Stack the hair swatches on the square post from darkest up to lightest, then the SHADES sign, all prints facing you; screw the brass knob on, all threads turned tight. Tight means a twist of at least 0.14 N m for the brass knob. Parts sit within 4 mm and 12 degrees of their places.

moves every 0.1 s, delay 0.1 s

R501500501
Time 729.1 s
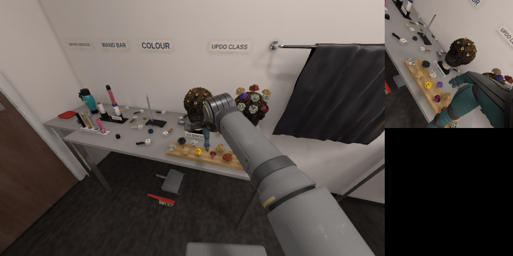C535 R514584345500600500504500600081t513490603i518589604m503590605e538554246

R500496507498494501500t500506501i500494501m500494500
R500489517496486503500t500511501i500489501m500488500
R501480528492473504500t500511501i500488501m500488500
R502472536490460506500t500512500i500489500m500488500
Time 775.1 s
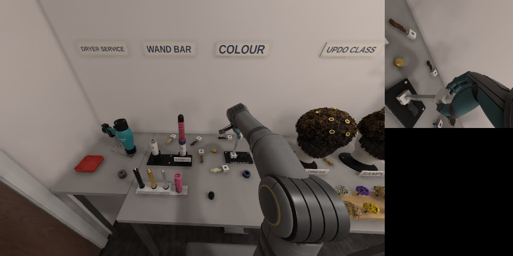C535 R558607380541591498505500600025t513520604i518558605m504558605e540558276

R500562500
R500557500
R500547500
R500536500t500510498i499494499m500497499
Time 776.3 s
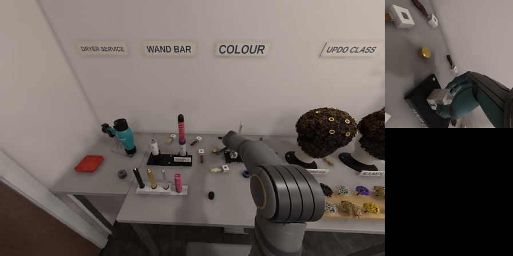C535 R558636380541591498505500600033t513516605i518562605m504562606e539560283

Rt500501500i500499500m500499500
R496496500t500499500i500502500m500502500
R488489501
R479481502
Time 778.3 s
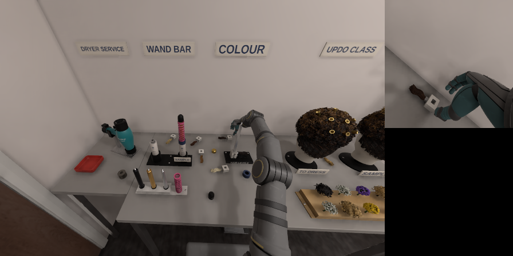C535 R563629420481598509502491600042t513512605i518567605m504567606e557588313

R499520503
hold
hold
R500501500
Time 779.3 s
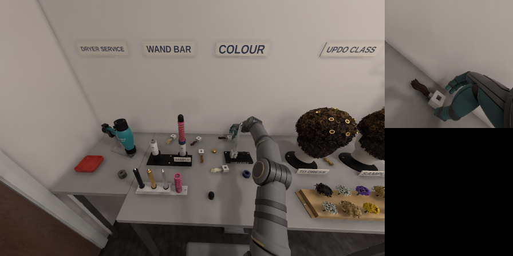C535 R563637422479597510502490599042t513512605i518567605m504567606e559592315

R496516502
hold
hold
R500501500t500503500i500497500m500497500
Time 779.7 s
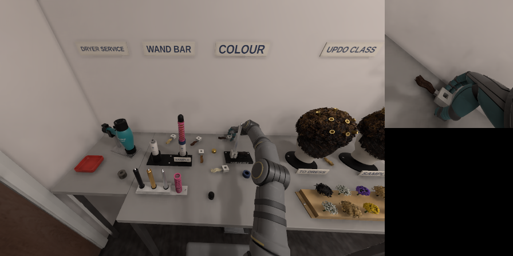C535 R561642423479597510501490600042t513512605i518567605m504567606e559594315

Rt500509500i500491500m500491500
Rt500512500i500488500m500488500
Rt500502500i500498500m500499500
Rt500506499i500496499m500498499
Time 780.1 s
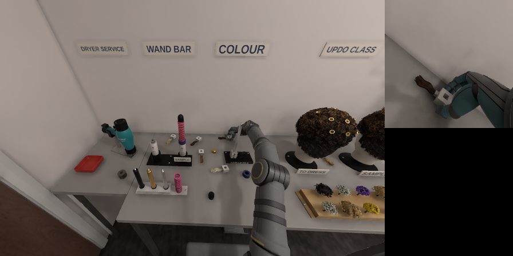C535 R561643423479597510501490599029t513518605i518560606m504560606e559594315

Rt501511497i499494498m500498498
Rt501514496i499491498m500495498
hold
Rt501512497i500491498m500495499
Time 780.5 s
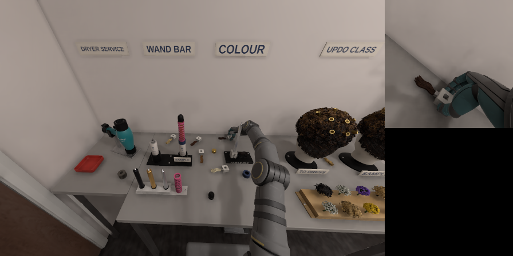C535 R561643423479597510501490599026t513521604i518559605m504560605e559594315

hold
hold
R500487500
R501474498
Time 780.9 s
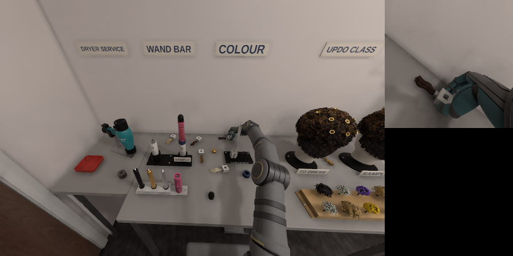C535 R561643423479597510501490599025t513521604i518559605m504559605e559594315

R506460492501498500500
R512455483501494500500
R522458471500488501500
R531464459500482501500
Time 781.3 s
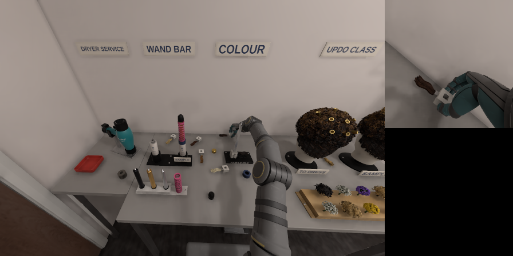C535 R566635421479597510499489599025t513521604i518559605m504559605e562592313

R537471446499477501500
R539477435500473500500
R536481428500472500500e534479458
R531485425500471499500e530479456
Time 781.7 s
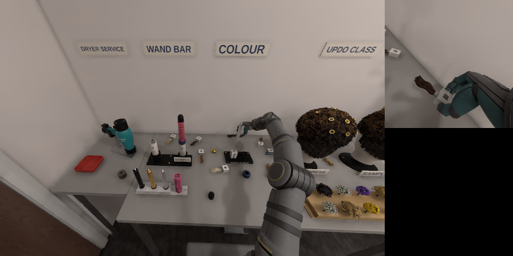C535 R572624407477597505479490597025t513521604i518559605m504559605e567584305

R524490422500471499500
R518496418500470499500
R512502415500469499500
R509508413500468500500
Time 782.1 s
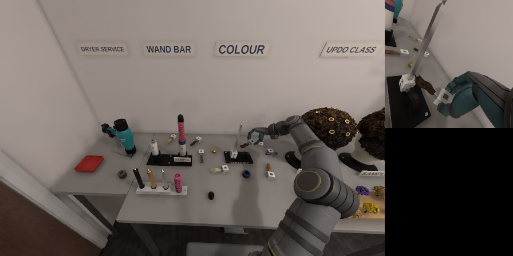C535 R580621384477597499452489587025t513521604i518559605m504559605e575577292

R507513412499467500500
R507518412499466500500
R506521412499465501500
R506525414499466501500
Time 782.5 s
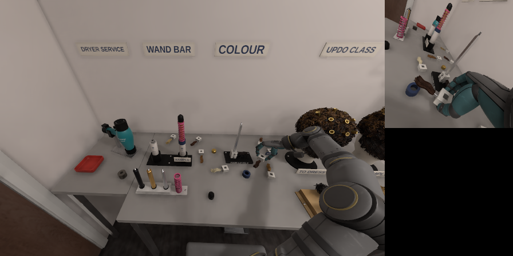C535 R583624358480598492426490567025t513521604i518559605m504559605e577572278

R505532423498469501500
R505539436498474501500
R503541456498482501500
R501539475t500509498i500493498m500497499
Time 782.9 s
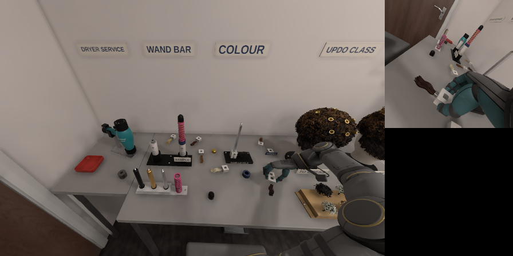C535 R585632334483598486409490540025t513521604i518559605m504559605e577569270

R500529489t500503500i500498500m500499500
Rt500499500i500501500m500501500
R500508500t500499500i500502500m500502500
R500503500t500499500i500502500m500502500
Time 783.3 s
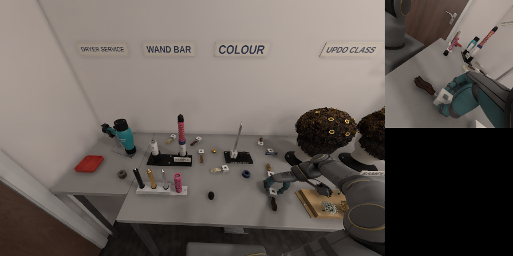C535 R585642328483597483406489532027t513519605i518559605m504559605e580571269

Rt500498500i500503500m500503500
Rt500494500i500505500m500505500
Rt500493500i500506500m500505500
Rm500504500
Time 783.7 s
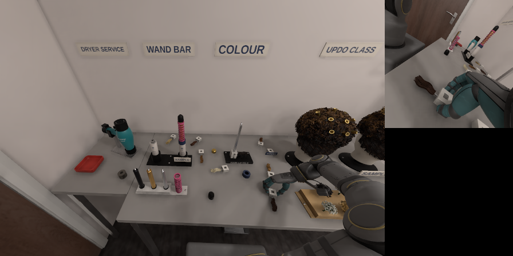C535 R585643328483597483406489532033t513517605i518563605m504563605e580571269

hold
R501493502
R502484503
R505471507501502499500
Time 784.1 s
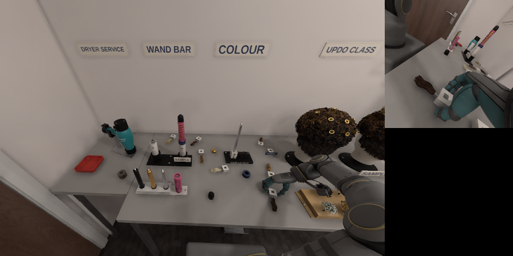C535 R585643328483597483406489532042t513512604i518567605m504567605e580571269

R509462511501505499500
R515462519502518497500
R521469529503534494500e488489492
R525480536503549491500
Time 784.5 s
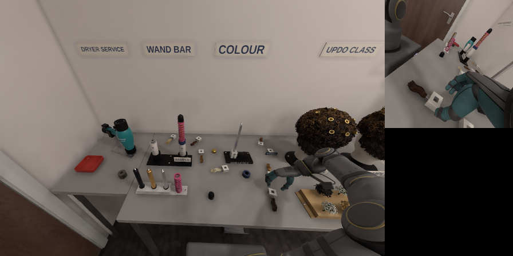C535 R588633331484598485407490536043t513512604i518567605m504567605e578569269

R527490540503557489500
R528497541502561488500
R527501542501562487500
R525503540499562487500
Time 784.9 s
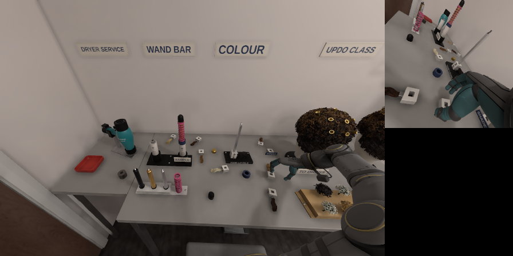C535 R595629342489599494437497578043t513512604i518567605m504567605e572565267

R523504538497562487500
R518504533496562486500
R513502528495561486500
R505500521495560486500
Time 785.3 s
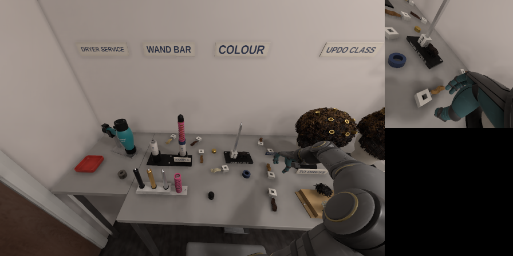C535 R603631353499600494496506600043t513512604i518567605m504567605e562560270

R499497514495558486500
R492495505494558486500
R487492495493560486500
R482490484491561486500
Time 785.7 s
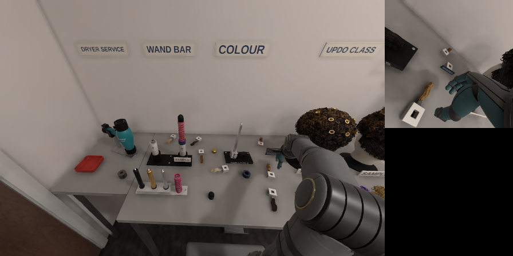C535 R603631358505599484555510583043t513512604i518567605m504567605e553558276

R478487474490562486500
R473488464488563487500
R469489456487563489500
R468498451488558492500
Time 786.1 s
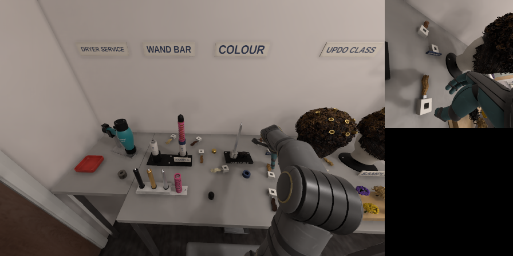C535 R598629353503596473591508541043t513512604i518567605m504567605e548559282

R470512450489549495500
R476523457491536497500
R483529467
R490525479496511499500
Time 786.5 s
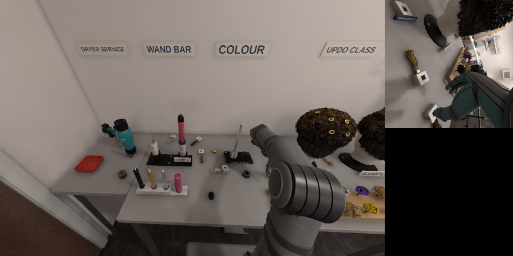C535 R591631336491593464598502480043t513512604i518567605m504567605e549561284

R495517488
R498510494
hold
hold
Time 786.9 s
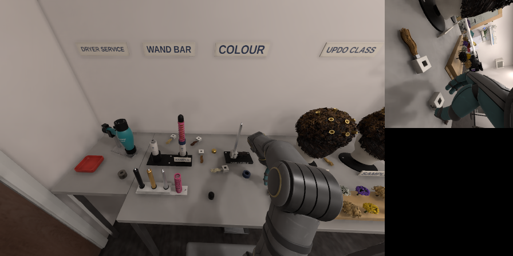C535 R588637331488592462596500470043t513512604i518567605m504567605e549562285

hold
hold
R501505497
R502511494e505501498
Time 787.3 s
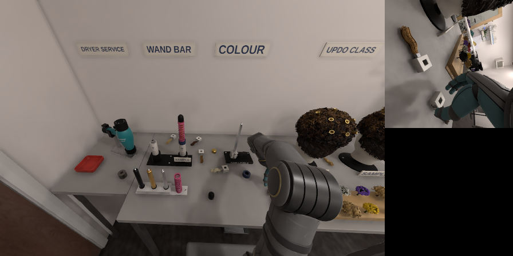C535 R585636331488591461596500471043t513512604i518567605m504567605e546560285

R502515492500501500500e505501499
R501517492t500504500i500497500m500497500
R499514493t500510500i500492500m500492500
R499511495t500513500i500488500m500488500
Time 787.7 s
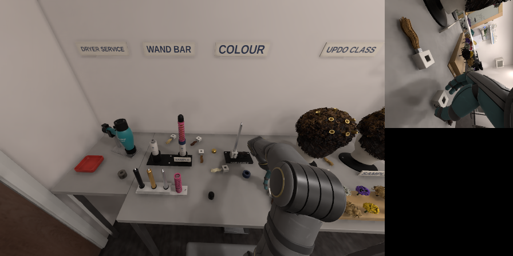C535 R585641329488591461595500470040t513513605i518566605m504566605e547560285

Rt500503500i500496500m500497500
Rt500504499i499498499m500499499
Rt501510498i499496499m500499499
Rt501514496i499493498m500497498
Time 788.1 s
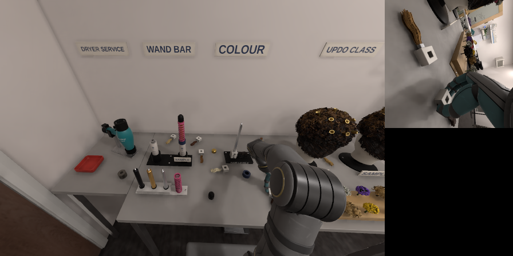C535 R585643328488591461595500470028t512519604i518560605m504560605e548560285

Rt501512497m500496499
Rt501512497i500491498m500495499
hold
R500500500
R500498500m500495499
R500486500
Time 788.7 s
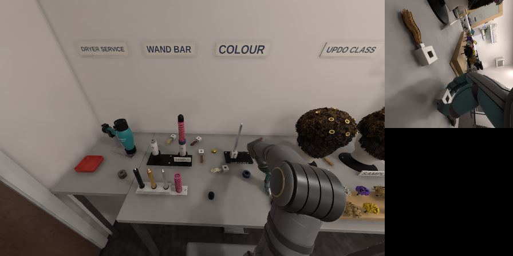C535 R585643328488591461595500470025t513521604i518559605m504559605e548560285

R500471502500499501500
R496452510499493501500
R492439520497486501500
R484431534496475501500
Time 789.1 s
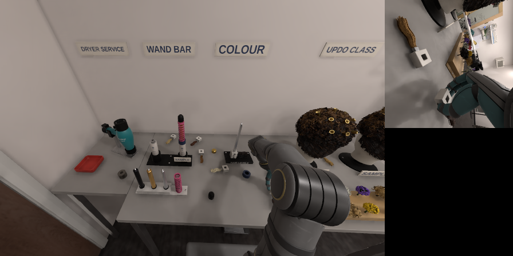C535 R585636328488591461596500471025t513521604i518559605m504559605e546559283

R478430544495467501500
R473430551495460501500
R471432554496457501500
R470432555497454501500
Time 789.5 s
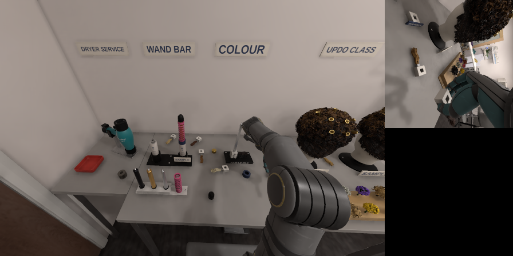C535 R583617339499590456600501500025t513521604i518559605m504559605e546560281

R470433555498452500500
R470432554500449500500
R469432553501446501500
R467433551502442501500
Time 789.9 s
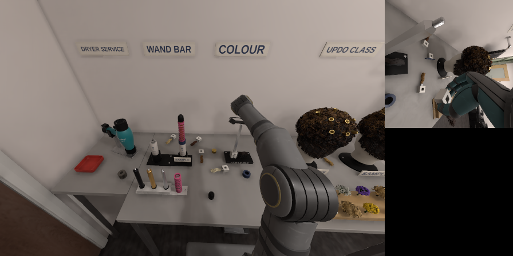C535 R575597356520589458588503547025t513521604i518559605m504559605e544560283

R465438548503438502500
R464452544504437502500
R465469538504440503500
R472492528504454502500
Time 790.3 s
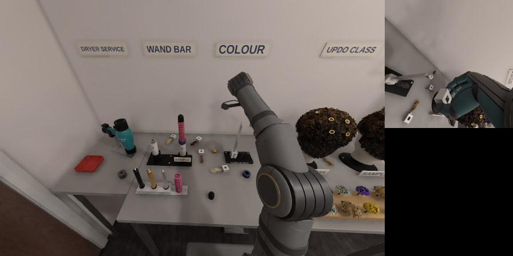C535 R565578372538590478545503589025t513521604i518559605m504559605e543560284

R482509518503470502500
R490515509
R496513504501493501500
hold
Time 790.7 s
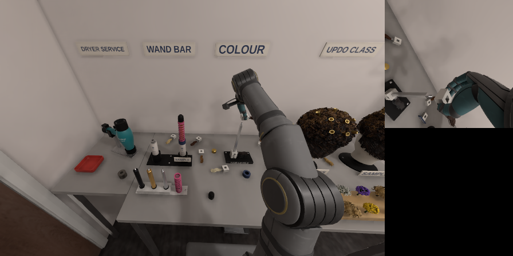C535 R558577379541591497507500600025t513521604i518559605m504559605e544559281

hold
hold
hold
hold
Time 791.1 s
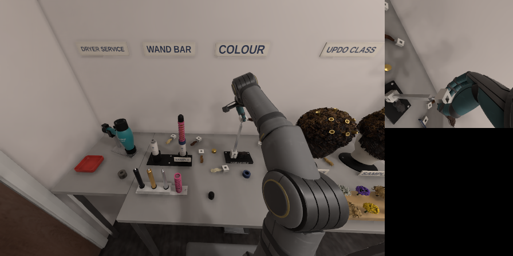C535 R558579380541591498504500600025t513521604i518559605m504559605e544559280

R500503500
R500505500
R500508500
R500511500
R500513500
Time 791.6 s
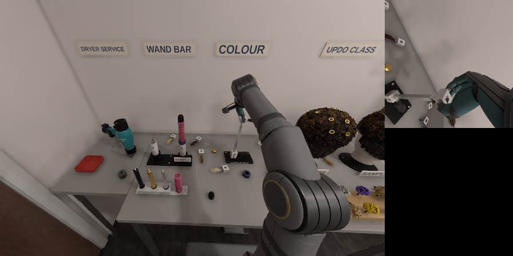C535 R558581380541591498504500600025t513521604i518559605m504559605e544559279

R500514500
R500516500
R500521500
R500532500
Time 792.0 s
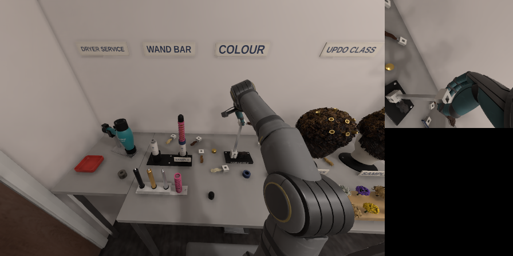C535 R557585380541591498504500600025t513521604i518559605m504559605e544558278

R500544500
R501554500
R501561500
R501565500
